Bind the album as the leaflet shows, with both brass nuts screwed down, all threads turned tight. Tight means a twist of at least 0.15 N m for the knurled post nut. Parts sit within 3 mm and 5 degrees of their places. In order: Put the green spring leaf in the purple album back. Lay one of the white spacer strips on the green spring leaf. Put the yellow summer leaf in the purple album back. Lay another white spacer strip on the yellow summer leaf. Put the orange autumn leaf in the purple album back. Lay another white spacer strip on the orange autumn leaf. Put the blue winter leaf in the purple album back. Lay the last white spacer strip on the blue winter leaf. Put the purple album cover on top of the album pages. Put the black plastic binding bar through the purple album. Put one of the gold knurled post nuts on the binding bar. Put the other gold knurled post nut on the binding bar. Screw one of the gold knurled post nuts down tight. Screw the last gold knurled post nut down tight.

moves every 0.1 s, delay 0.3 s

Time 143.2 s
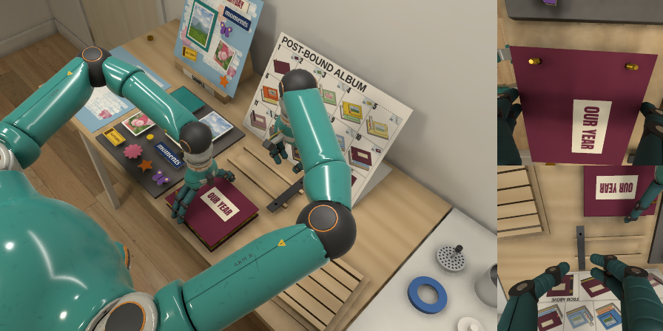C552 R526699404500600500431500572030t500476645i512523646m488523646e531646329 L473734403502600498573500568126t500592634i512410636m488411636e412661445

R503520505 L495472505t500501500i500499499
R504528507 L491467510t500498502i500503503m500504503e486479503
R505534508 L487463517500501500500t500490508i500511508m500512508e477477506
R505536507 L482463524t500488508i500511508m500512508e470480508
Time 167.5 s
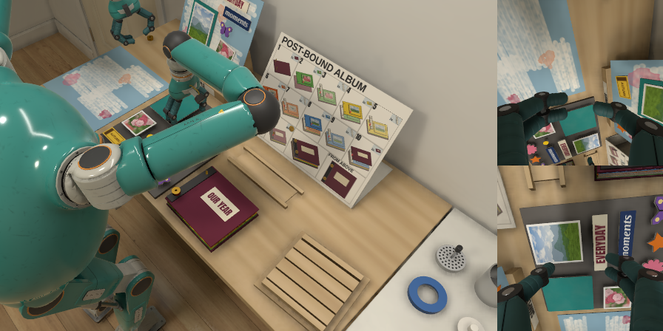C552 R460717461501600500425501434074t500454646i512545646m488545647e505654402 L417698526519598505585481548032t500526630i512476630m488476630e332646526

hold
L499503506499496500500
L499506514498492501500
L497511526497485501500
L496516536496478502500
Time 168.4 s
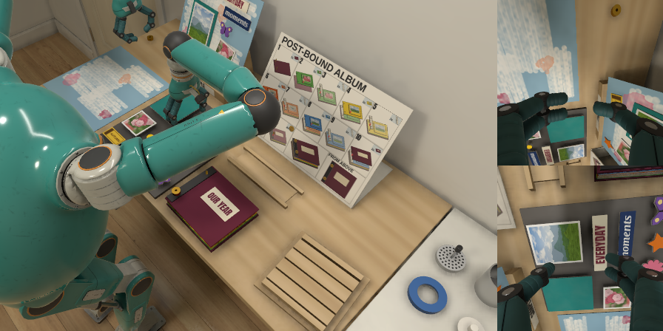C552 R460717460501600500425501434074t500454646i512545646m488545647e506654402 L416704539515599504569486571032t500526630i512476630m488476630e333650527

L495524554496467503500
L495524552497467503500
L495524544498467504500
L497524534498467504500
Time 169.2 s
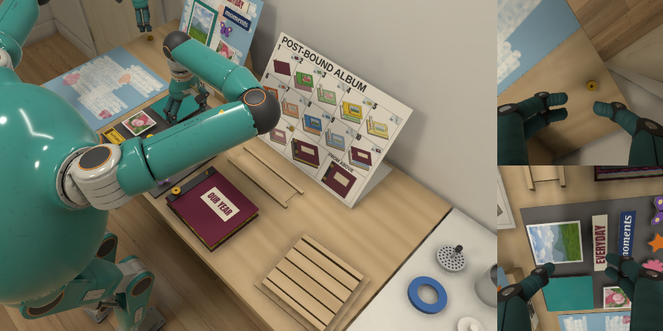C552 R460717461501600500425501434074t500454646i512545646m488545647e505654402 L411724579504600500483501598032t500526630i512476630m488476630e353661529

hold
L500501500500499500500
L500500500
hold
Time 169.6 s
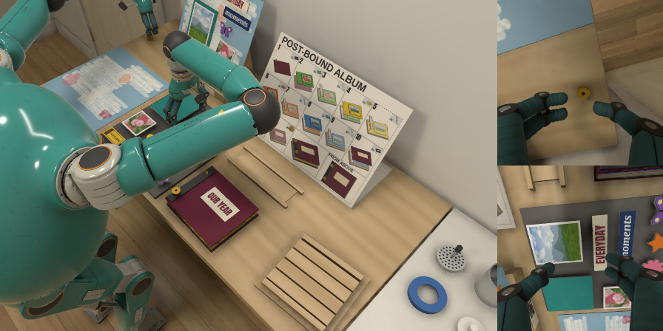C552 R460717460501600500425501434074t500454646i512545646m488545647e505654402 L410730583500600500455500589032t500526630i512476630m488476630e359665529

hold
hold
L499505501
L498510503
L498515504
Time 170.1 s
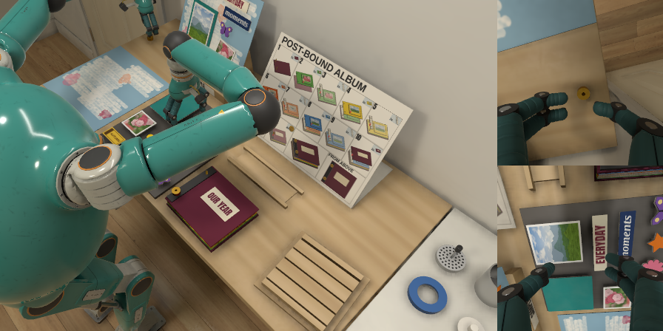C552 R460717460501600500425501434074t500454646i512545646m488545647e506654402 L410730583500600500454500589032t500526630i512476630m488476630e359665529

L498516504501500500500
L499516502
L500513500
L500510500
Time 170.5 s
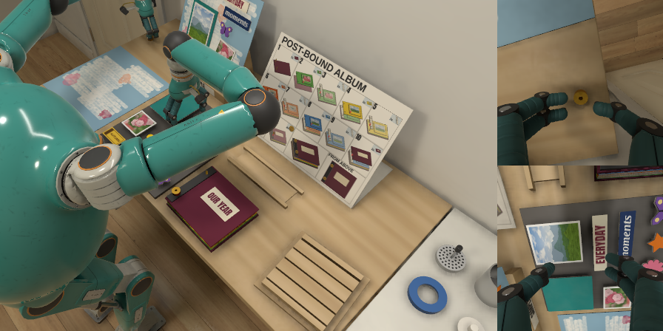C552 R460717460501600500425501434074t500454646i512545646m488545647e506654402 L409736584500600500454500589032t500526630i512476630m488476630e360668529

L500507500t500496500i500504501m500504501
L500504500
Lt500496500i500505500m500505500
Lt500497500i500505500m500505500
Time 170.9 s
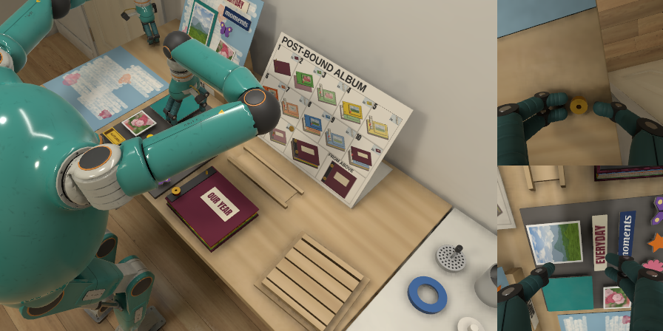C552 R460717460501600500425501434074t500454646i512545646m488545647e506654402 L409741584500600501455499589031t500525630i512477631m488477630e361671529

Lt500497500i500505500m500505500
Lt500497500i500505500m500505500
Lt500497500i500505500m500505500
Lt500496500i500505500m500505500
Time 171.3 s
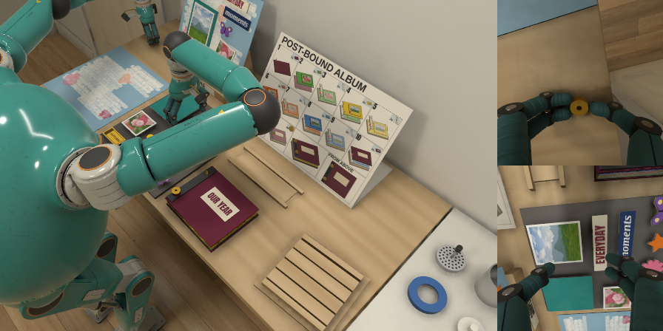C552 R460717460501600500425501434074t500454646i512545646m488545647e506654402 L409741584500600501455499589021t500520630i512483631m488483631e361671529

Lt500501500i500501500m500505500
Lt500500499m500501500
Lt500498498i500502498m500501498
Lt500494497i500504498m500502498
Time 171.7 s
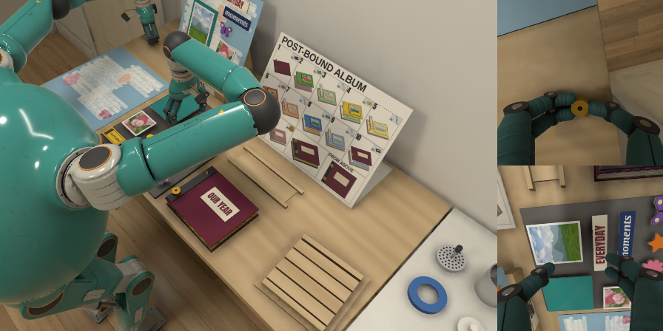C552 R460717460501600500425501434074t500454646i512545646m488545647e506654402 L409741584500600501454499589014t500518630i512486631m488487631e361671529

L500500501m500503498
L500496500
L500490500t500495498i500505498m500504498
L500481500
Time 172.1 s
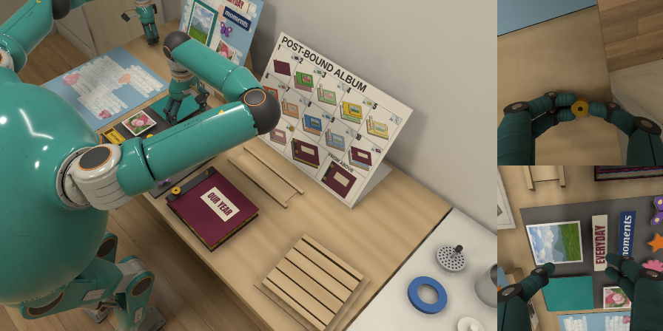C552 R460717460501600500425501434074t500454646i512545646m488545647e506654402 L409741584500600501454499589013t500517628i512487630m488488630e361671529

L501474499m500505498e498483500
L503471494500498500500t500494498i500505498
L506471488500497500500
L512478476499496500500i500506498
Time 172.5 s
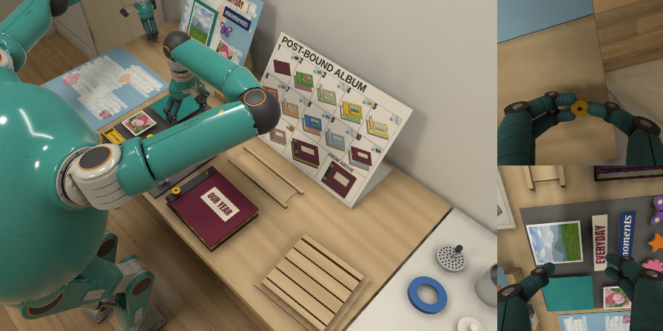C552 R460717461501600500425501434074t500454646i512545646m488545647e506654402 L409733584500600501455499589013t500517629i512487630m488488630e360666529

L517486464499495500500
L522493454500494500500
L525498448500494500500
L526500446499494500500
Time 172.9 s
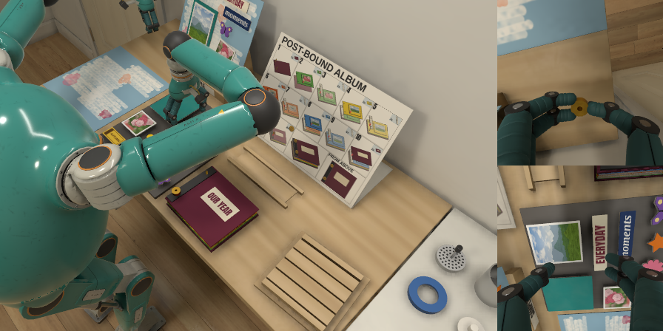C552 R460717461501600500425501434074t500454646i512545646m488545647e506654402 L414724574500600500449500586012t500517629i512487631m488488630e355659529

L526500446499494500500
L526499446499494500500
L526499446499494500500e518492496
L527500446499494500500e522493495
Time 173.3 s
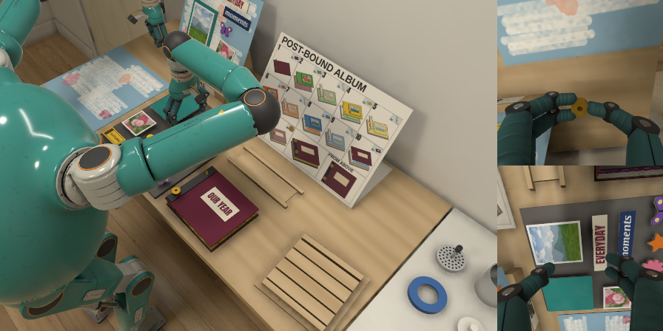C552 R460717460501600500425501434074t500454646i512545646m488545647e506654402 L424723554500600501442499582012t500517629i512488631m488488630e354657529

L527499446499494500500
L525501445499494501500
L525498448500494500500
L523500452500494500500
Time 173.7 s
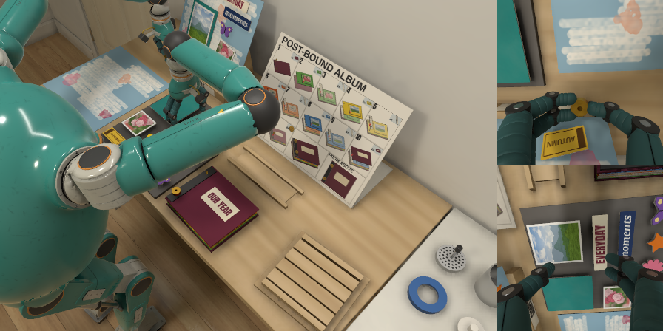C552 R460717460501600500425500434074t500454646i512545646m488545647e506654402 L438723527500600500434500575012t500517629i512488631m488488630e364654527

L520499460500495500500
L514499472499497500500
L508499482499498500500
L504500492
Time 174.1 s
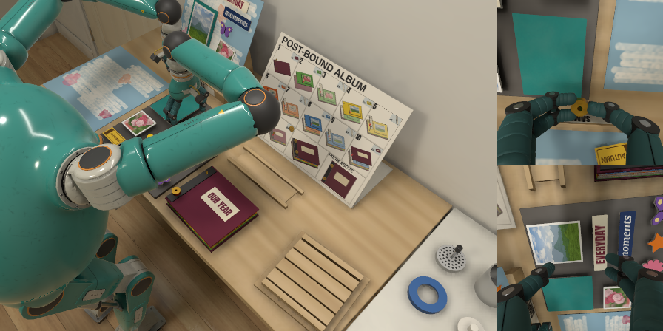C552 R460717460501600500425501434074t500454646i512545646m488545647e505654402 L448723506499600501428499569012t500517629i512488631m488488630e377654522

hold
hold
hold
B499499500
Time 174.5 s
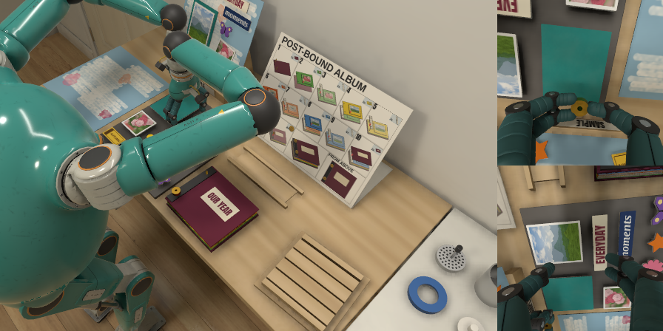C552 R460717460501600500425501434074t500454646i512545646m488545647e506654402 L450723501499600500427499568012t500517629i512488631m488488630e380654521

B498496500
B496492500
B493487500
B491483500
B489479501
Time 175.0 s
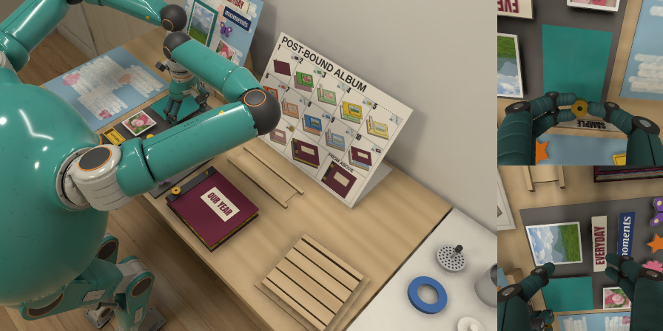C552 R461717459501600500425501434074t500454646i512545646m488545647e506654400 L451723500500600500427500568012t500517629i512488631m488488630e380654519

B487476501
B486473501
B484470500
B483467500
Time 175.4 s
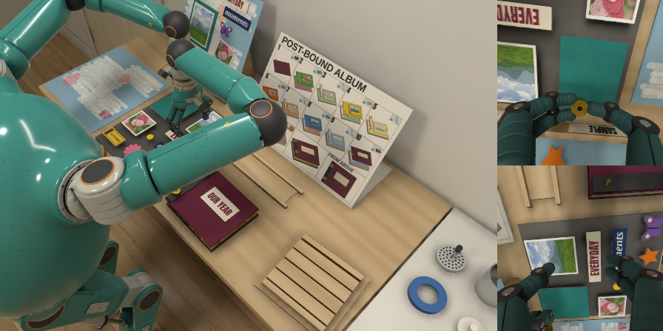C552 R464717450501600500425501434074t500454646i512545646m488545647e510654391 L454723490500600500427500568012t500517629i512488631m488488630e384654510

B482465501
B481464501
Li500506496m500504499 B480463501
B480463501
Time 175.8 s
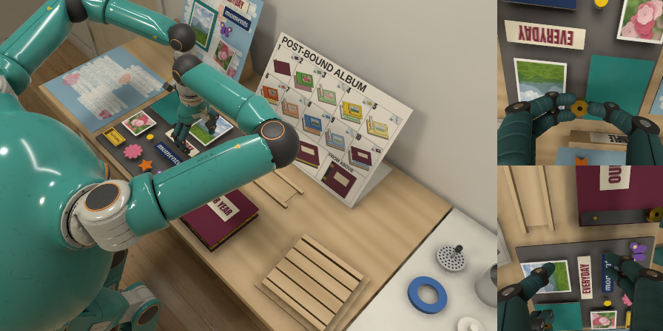C552 R470717435501600500425501434074t500454646i512545646m488545647e515654376 L460723475500600500427500568012t500517629i512488631m488488630e389654495

B480463501
B480463500
B481464500
B482466501
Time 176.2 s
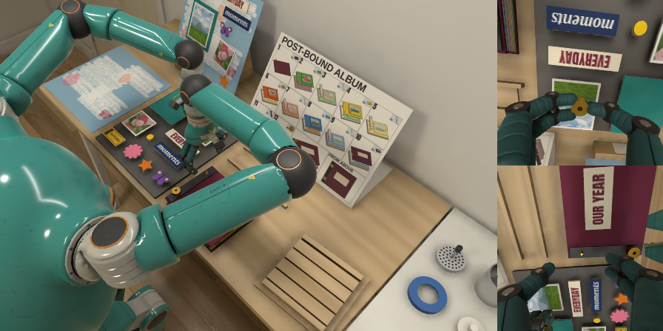C552 R475717419501600500426501433074t500454646i512545646m488545647e520654363 L465723460500600500426500568012t500517629i512488630m488488631e393654482

B483468501
B484471501
B486473500
B487476500
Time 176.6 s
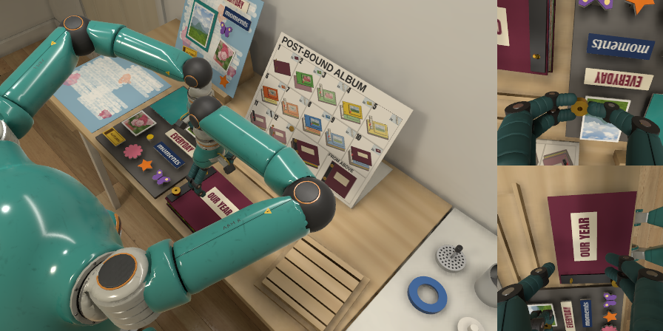C552 R482717401501600500426501433074t500454646i512545646m488545647e527654342 L472723442499600500426500568012t500517629i512488630m488488631e401654461

L500500500 B489480500
B491484501
B494488501
B496492500
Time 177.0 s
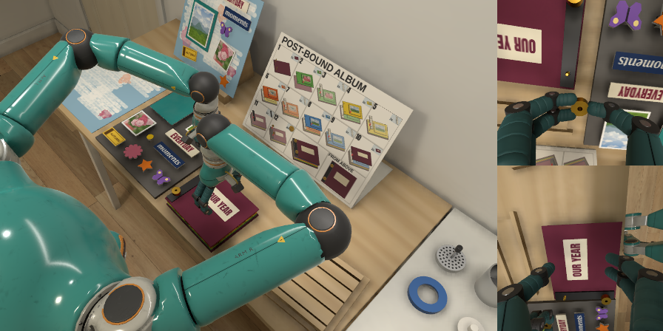C552 R486717390501600500426501433074t500454646i512545646m488545647e532654331 L476723430499600500426499568012t500517629i512488630m488488631e405654449

B498496500
hold
hold
hold
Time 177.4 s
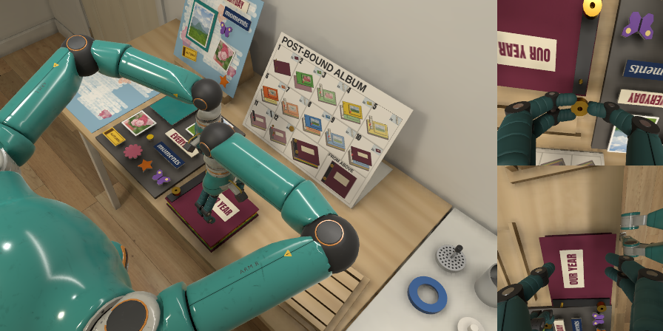C552 R488717386501600500426501433074t500454646i512545646m488545647e533654327 L477723426499600500426499567012t500517629i512488630m488488631e406654445

hold
R500501500 L500501499
R500503500 L499502499
R501507500 L498505499
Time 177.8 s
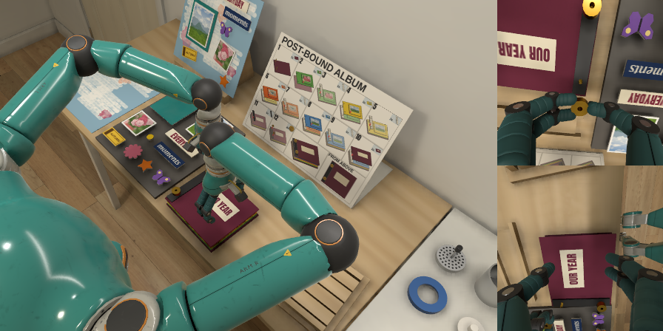C552 R487717386501600500426501433074t500454646i512545646m488545647e533654327 L477723426500600500426500567012t500517629i512488630m488488631e406654445

R501510499 L498507500
R501512499500501500500 L499508500i500505498m500505497
R501513499 L500507500
R501513499 L500506499
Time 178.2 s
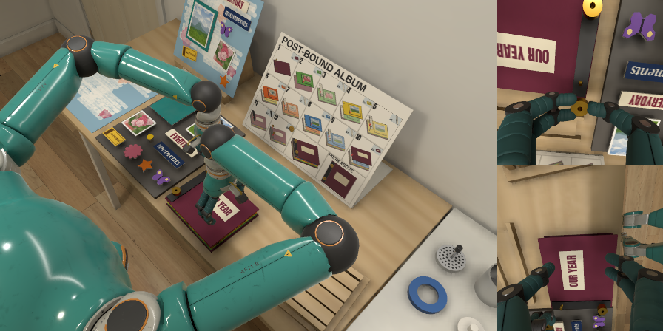C552 R488720386501600500426501433074t500454646i512545646m488545647e533656327 L476725426499600500426500567012t500517629i512488630m488488631e406655446

R501513500500500501500 L500504500
R502512500
R502510500500501500500
R501507500
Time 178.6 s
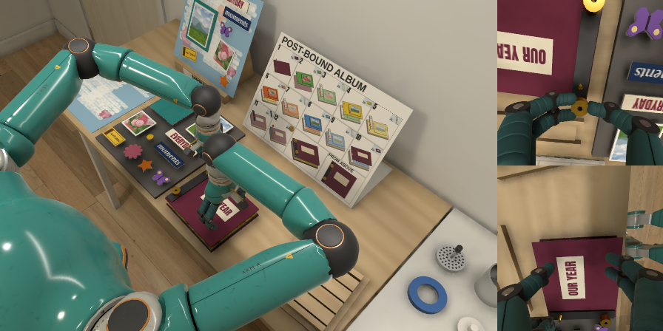C552 R488725385500600500425500434074t500454646i512545646m488545647e534659327 L476727426500600500426500567012t500517629i512488630m488488630e406656446

R500505500
hold
hold
hold
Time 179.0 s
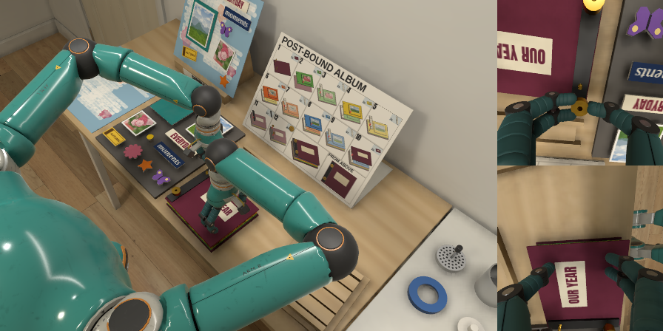C552 R489729385500600500425500434074t500454646i512545646m488545647e534661327 L476727426499600500426500567012t500517629i512488630m488488630e406656446

R500501499
R500504500
R500507500
R500508500
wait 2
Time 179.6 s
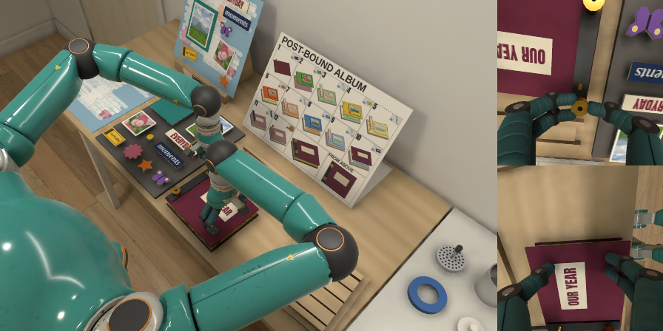C552 R489729385500600500425500434075t500454646i512545646m488545646e534661327 L476727426500600500426500567012t500517629i512488630m488488630e406656446

R501508499 L499500498
R500509499 L497500497500500499500
Ri500501501 L495500495
R501508500m500501501 L494501494
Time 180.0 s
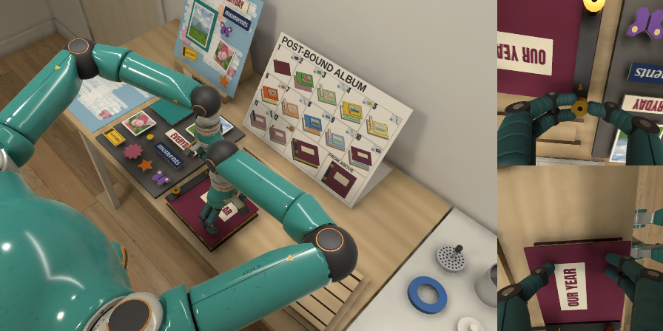C552 R489730385499600500425499434075t500453645i512545646m488545646e534662327 L476727426499600500426500567012t500517629i512488630m488488630e406656446

Ri500501502 L495501494
L496501495
R500508499 L498501498
L500502500
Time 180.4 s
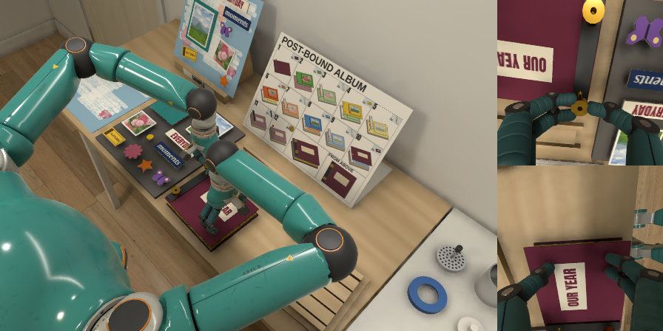C552 R489730385499600500425499434075t500454645i512545646m488545646e534662327 L474728423500600500426500567012t500517629i512488630m488488630e404656447

Rm500501501
hold
hold
L500500500
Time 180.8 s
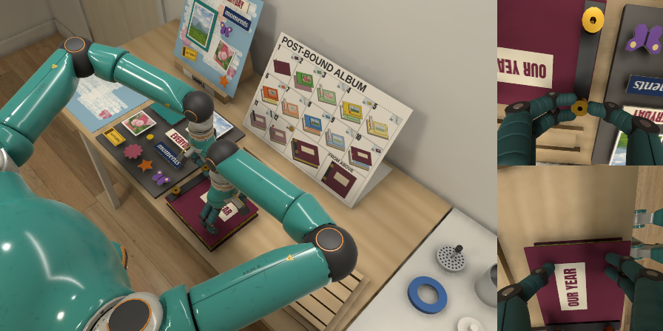C552 R489730385499600499425499434075t500454645i512545646m488545647e534662327 L473728422500600500426500567012t500517629i512488630m488488630e404656447

L500501500
L500502500
L500503500
L501504500
L501504501
Ri500502501 L500503501
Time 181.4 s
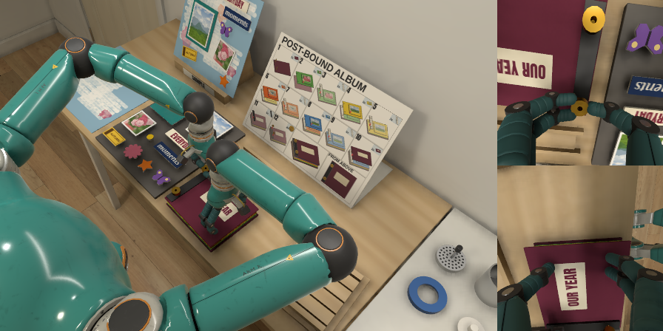C552 R489730385499600499425499434075t500454645i512545647m488545647e534662327 L473729422500600500426500567012t500517629i512488630m488488630e404656447

Rm500502500 L500502500
L500502500
hold
Rt500499500
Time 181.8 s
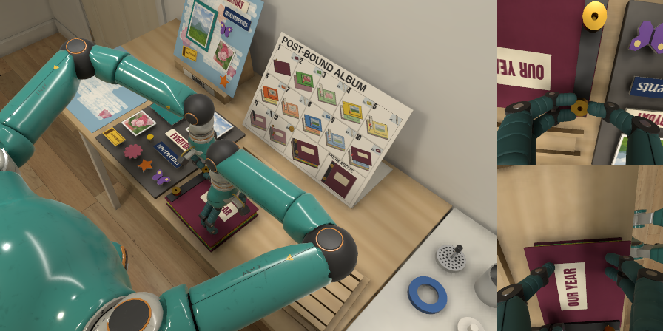C552 R489730385499600499425499434075t500454645i512545647m488545647e534662327 L473730422500600500426500567012t500517629i512488630m488489630e404657447

hold
hold
L500500500500520500500t500491495i500508496m500507497
L500500501500540500500t500489494i500509495m500508496
L501500501500551500500t500488494i500510495m500509496
